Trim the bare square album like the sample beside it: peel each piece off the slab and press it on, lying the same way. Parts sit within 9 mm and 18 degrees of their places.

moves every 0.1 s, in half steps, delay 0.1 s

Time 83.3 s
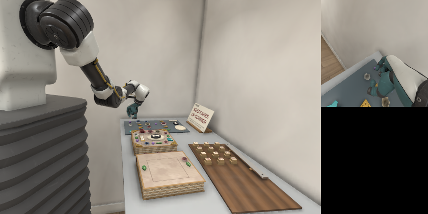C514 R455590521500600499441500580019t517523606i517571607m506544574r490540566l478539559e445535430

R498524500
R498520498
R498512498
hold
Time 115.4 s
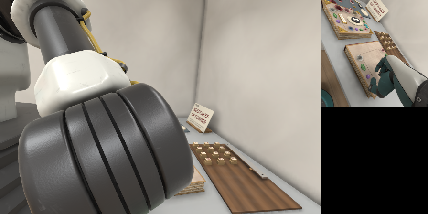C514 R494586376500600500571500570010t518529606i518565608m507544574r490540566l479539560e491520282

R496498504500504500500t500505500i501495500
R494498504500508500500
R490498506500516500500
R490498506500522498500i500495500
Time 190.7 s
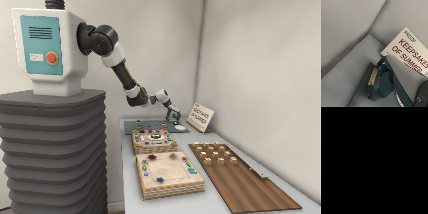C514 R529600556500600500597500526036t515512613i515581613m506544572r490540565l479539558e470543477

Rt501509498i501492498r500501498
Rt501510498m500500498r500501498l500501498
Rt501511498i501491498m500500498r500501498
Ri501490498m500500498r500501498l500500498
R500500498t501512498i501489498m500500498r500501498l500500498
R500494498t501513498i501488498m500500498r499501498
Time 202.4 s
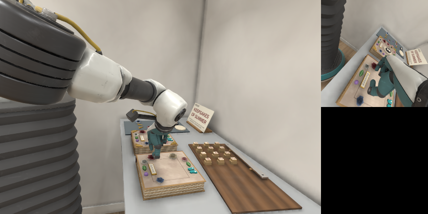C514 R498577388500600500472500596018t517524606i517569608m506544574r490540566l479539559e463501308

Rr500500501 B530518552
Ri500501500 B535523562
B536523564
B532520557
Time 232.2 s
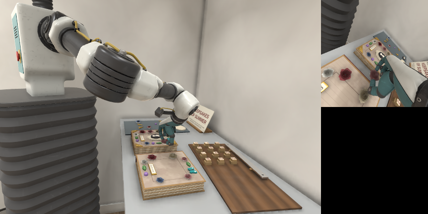C514 R509583418500600501451500587017t517524607i517568608m506545563r490542556l478541551e473508344

R486512447498482500500
R491510464500488500500
R493510480
R496508492
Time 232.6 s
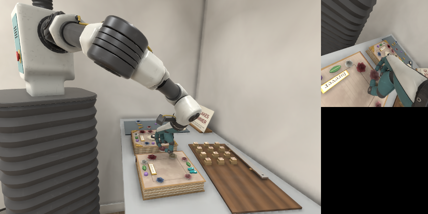C514 R507586408500600501441500581017t517524607i517568608m506545563r490542556l478541551e477495342

R498508498
R498506502
R498502502
hold
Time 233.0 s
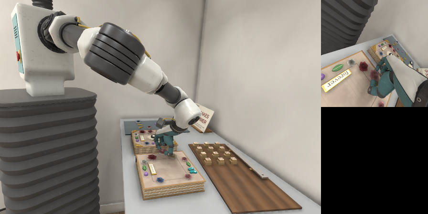C514 R507588407500600501441500581017t517524607i517568608m506545563r490542556l478541551e476498342

hold
R498498502
hold
hold
R500506502
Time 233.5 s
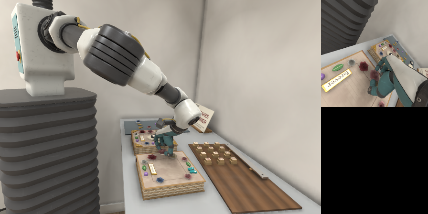C514 R507588407500600500441500581017t517524607i517568608m506545563r490542556l478541551e475498342

R498516504498500500500
R498522504
R498520504
R498516502
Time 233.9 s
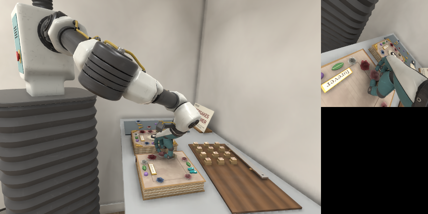C514 R507592407500600500441500581017t517524607i517568608m506545563r490542556l478541551e471508342

R498512504t501504498i501495497
Rt500501499i500498499
Rt500499500i500501500
Rt499496500i499503500
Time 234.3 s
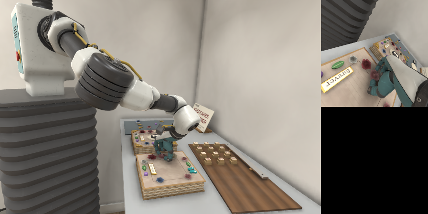C514 R507594408500600500441500581017t517524607i517568608m506545563r490542556l478541551e470512343

Rt499496501i499504501
Rt499497500
hold
R500490500i500503501
R500482500
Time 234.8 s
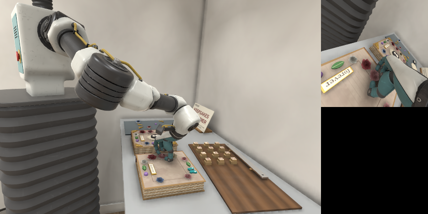C514 R507594408500600500441500581022t516521607i517570607m506545563r490542556l478541551e470512343

R500478502t501501500i500502500m500499502r500499501l500499501
R498478506m500499505r500497503l501498503
R498484506t500501500i500500499m500500506r500498506l501498505
Rm500500506l500499503
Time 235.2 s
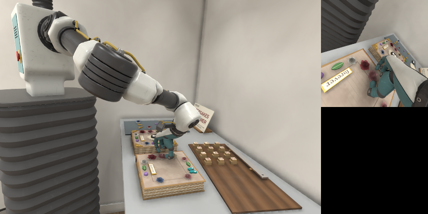C514 R507590408500600500441500581023t517521607i517573608m506544566r490540558l478540553e473505342

Ri500499500m500500506r500500503l500500502
Rt501506500i501494500m500499506r500500505l500500504
Rt501512499i501488500m500499504
Rt500503499i500499499m500500501
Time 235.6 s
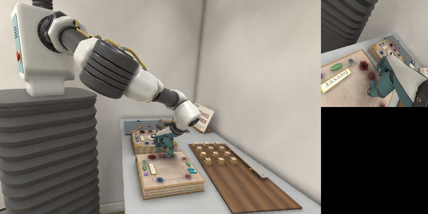C514 R507590408500600500441500581020t517522607i517571608m506544573r490540563l478539556e473505342

Rt500502499i500498499m500500498r500501499l501500500
Rt500503500i500496500m499500500r500500501l501500501
Rt500496500i501497500r499500500
Rt500500499i501494499m500500499r500500499l500500499
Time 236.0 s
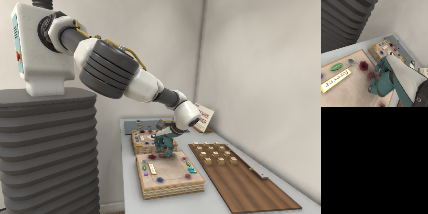C514 R507590408500600500441500581011t517529606i517565607m506544573r490540565l479539559e473505342

Rt500503500i500497500m500500501r500501500l500500501
Rt501504501r500500501l500500501
Rt501504501r500500501l500500501
Rt500499500i500499500
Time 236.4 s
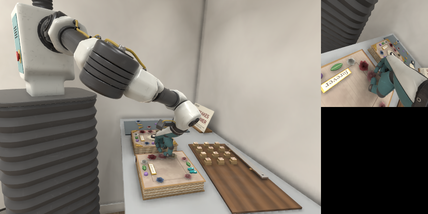C514 R507590408500600500441500581006t518531607i518561608m506543574r490540566l479539560e473505342

Rt500502499i501496499m500501499r500500498l500500498
Rt500499500i500499500m500501500r500500499l501500500
R500504502t500503499i500497499m500500499r500500499l500500499
R500510502t500501500i500502500m500500501r500500501l500500501
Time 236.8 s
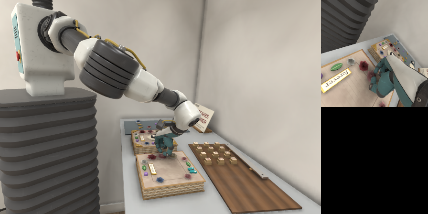C514 R507590408500600500441500581004t518532606i518559607m506544574r490540565l479539559e473505342

R500510502
R500510500
Ri499502502
Ri499502502
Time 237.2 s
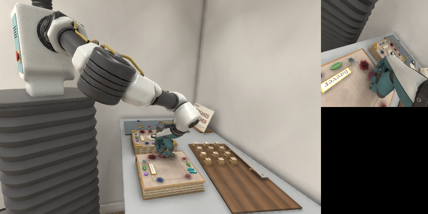C514 R507591408500600500441500581003t518534604i519560606m506544574r490540566l478539560e471509342

Rt500501501i499499501m500500499r500500499l501500499
Rt500502500i500498500m500500497r500500497l501500497
Rt500502501
R500504500m500500497r500500497
R498496500m500500497r500500497l500500498
R500488506r500500498
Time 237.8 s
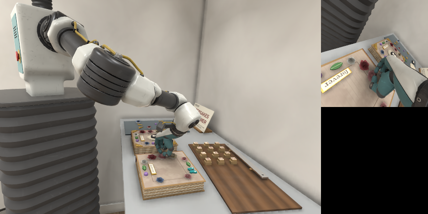C514 R507591408500600500441500581002t518535604i518560606m506544571r490540563l479539557e471509342

R505478516500502500500t500497502i499502501m500500501r500500501l500500501
R512474540500504500500t500493502i499506501m500499503r500501503
R519482567500508500500t500492503i499507502m500499504r500500504l500499503
R524494593500512500500t500495501m500500502r500500502l500500502
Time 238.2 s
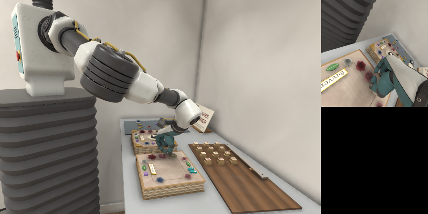C514 R508588411500600500442500582004t517533606i518561607m506543571r490540563l479539557e472509343

R526498607500512500500t500498500m500501502r500500502l500500502
R525498621500512500500
R521496631500514500500
R514496640500514500500
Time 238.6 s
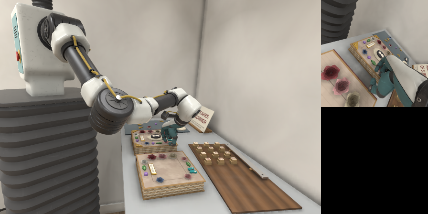C514 R514588435499600500450500587011t517529607i517566608m506544574r490541566l478539560e468540370

R508496642500512498500
R502498640500512498500
R496498642500512498500
R487498637500512498500
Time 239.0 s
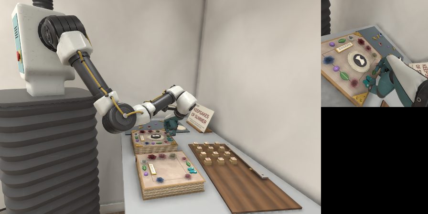C514 R516588463499600500458500591011t518529607i517566608m506544574r490541566l478539560e464549402

R481496637500510498500
R475496635500510498500
R469496635500510498500
R463496634500512498500
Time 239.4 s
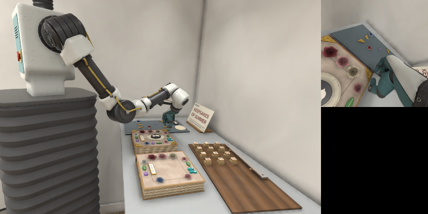C514 R512588491499600500465500594011t518529607i517566608m506544574r490541566l478539560e459547429

R457496630502512498500
R451496628502510498500
R447498624500510498500
R450500606500508498500
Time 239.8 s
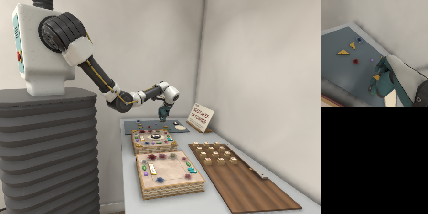C514 R505588515499600500471500596011t518529607i517566608m506544574r490541566l478539560e454541444

R461508576502506500500
R476518541502504500500
R489526516
R496526502
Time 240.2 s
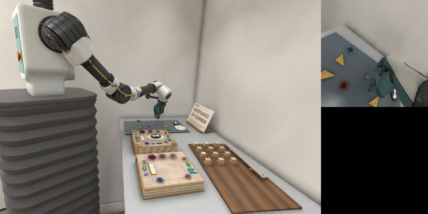C514 R498590532499600500475500597011t518529607i517566608m506544574r490541566l478539560e450534454

R500520498
R498510498
hold
R496498500
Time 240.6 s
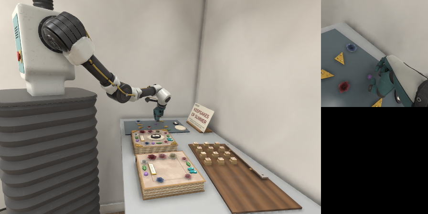C514 R497595532499600500475500597011t518529607i517566608m506544574r490541566l478539560e451534454

hold
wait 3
R496496498
hold
hold
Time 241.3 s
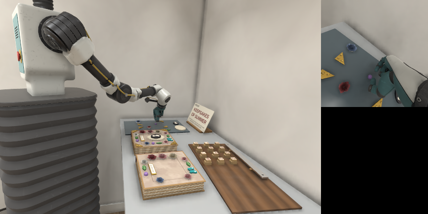C514 R497595532499600500475500597011t518529607i517566608m506544574r490541566l478539560e450534454

hold
R498508500500500498500
R498518500
R498526500
R498524500
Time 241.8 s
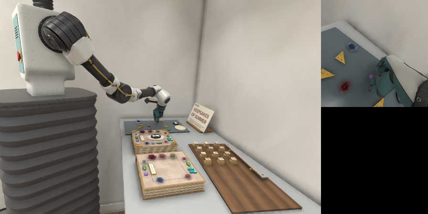C514 R497597532500600500475500597011t518529607i517566608m506544574r490541566l478539560e451534454

R498518500500502498500
R498512500
hold
hold
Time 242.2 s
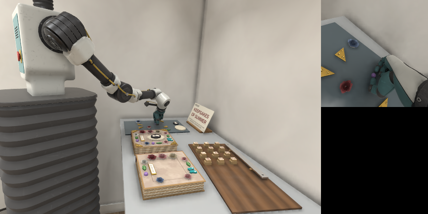C514 R497601532501600500476500597011t518529607i517566608m506544574r490541566l478539560e451533455

hold
Rt500505500i501495500
hold
Ri500495500
Ri500495500
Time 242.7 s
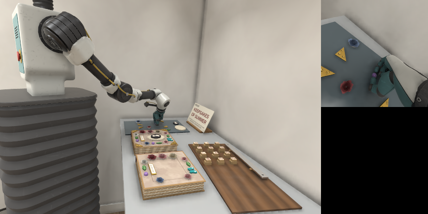C514 R497602532501600500476500597005t518533607i518562608m506544574r490541566l478539560e451533455

Ri500495500
Rt500499500i501495500
Rt500499498i500498498
Rt501502497i501497497m500500498r500500497l501500498
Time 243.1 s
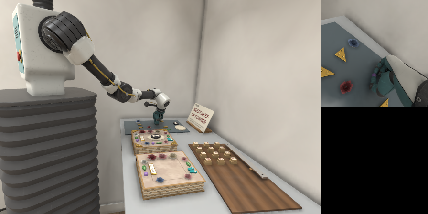C514 R497602532501600500476500597004t518533607i518559609m506544574r490541566l478539560e451533455

Rt500502498m500500497
Rt500504499i501495499m500500497r500500497l501500497
Ri501495499m500500497r500500497l501500497
Rt500501499i500497499m500500497r500500497
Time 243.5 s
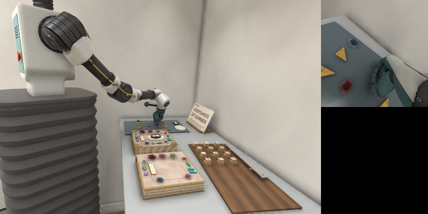C514 R497602532501600500476500597003t518533606i519558608m506544571r490540563l479539557e451533455

Rm500500497l500501498
Rr500501498
hold
R498496500
R498492500
R498488500
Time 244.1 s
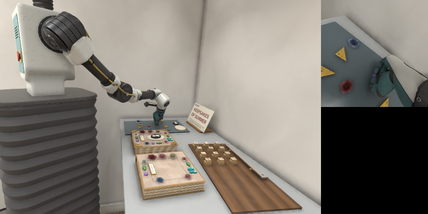C514 R497602532501600500476500597003t518533606i518558608m506544568r490541560l479540555e451533455

R496486500
R496476500
R496458500
R500444492500498500500r499500500
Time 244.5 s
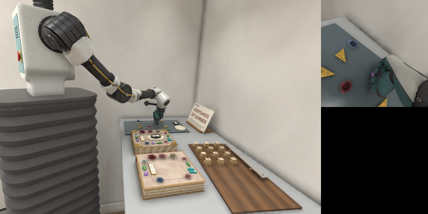C514 R497599532501600500476500597002t518533606i518558608m506544568r490541560l479540555e451534455

R501444474500496500500t499502500
R508450442500492500500t500502500i500498500
R516454405500486500500t500502500
R518464403498484500500t500504501i500496501m500500507r500499506l500499505
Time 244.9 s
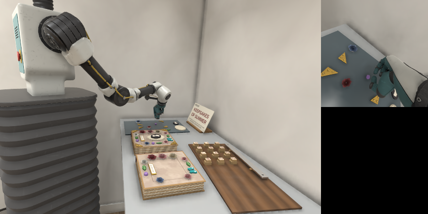C514 R499588524501600500472500596000t518535605i519555607m506544568r490541560l479540555e449541448

R510482444t500504501
R501494484i501496500
Rt500504500i500498500
Rt500504500
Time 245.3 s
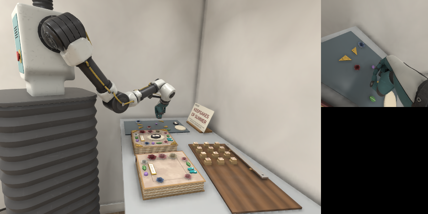C514 R501585513501600500467500594000t518539606i519552608m506543574r490540565l478539559e450544443

Rt500500499
Rt501502498i501496498m500500498r500500499l501500499
Ri501496498r500500498l501500498
Rt500500499i500500499m500500498
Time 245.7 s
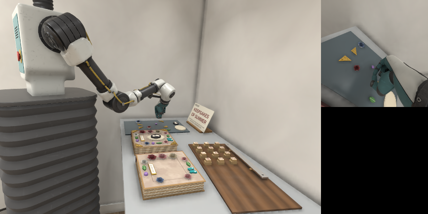C514 R501585514501600500467501594000t518540606i519552608m506544574r490540566l479539559e450543444

Rt500494502i499508500m499500500r501500500l500501500
Rt499490501i498513500m500500502r500500502l500500502
Rt500490501i499513500m500500502
Ri499508500
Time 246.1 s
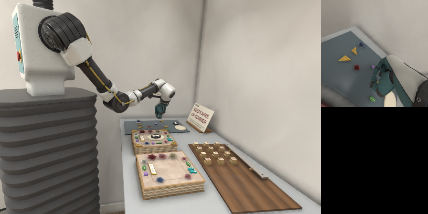C514 R501585514501600500467501594001t518535607i519558608m506544573r490540565l479539559e450543444

Rt500497499
hold
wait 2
R496484500
R496470500
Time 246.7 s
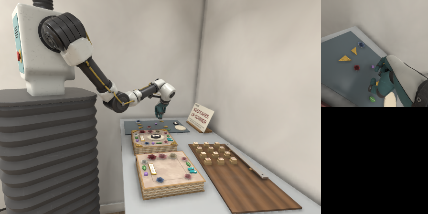C514 R501585514501600500467501594011t517529606i518566608m506544574r490540566l479539560e450543444

R498466500
R498472500500500502500
R498482500
hold
